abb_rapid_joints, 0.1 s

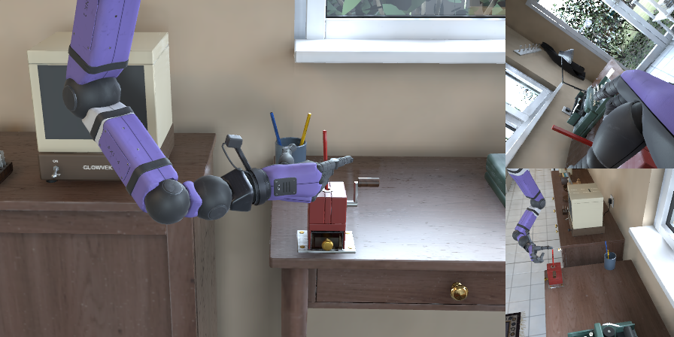R joints 44 -32 96 -74 12 70, 285 145 197, 43 90 10, 90 -43 -3, 65, tips 15 -10 122, 15 104 118, 7 36 87, -9 31 78, -18 32 70. Torso joints 369. Base. Camera 217 -1135 655, -4 93 -36, 100 4 -1
MoveAbsJ [44.0,-32.4,96.0,-74.5,11.6,69.7], vmax, fine, tool0;
g_MoveTo 64.8;
Set_thumb [15.0,-9.8,121.9];
Set_index [15.5,103.7,118.4];
Set_middle [6.7,36.3,86.7];
Set_ring [-8.6,31.5,78.3];
Set_little [-17.8,32.2,69.7];
Set_torso [369.3];
Set_base [0.0,0.0,0.0];

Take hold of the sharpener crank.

MoveAbsJ [51.9,-33.1,94.3,-80.0,10.4,67.0], vmax, fine, tool0;
g_MoveTo 64.9;
Set_thumb [14.7,-9.7,122.1];
Set_index [15.4,103.8,118.3];
Set_middle [6.7,36.3,86.8];
Set_ring [-8.3,31.5,77.4];
Set_little [-17.7,32.4,70.4];
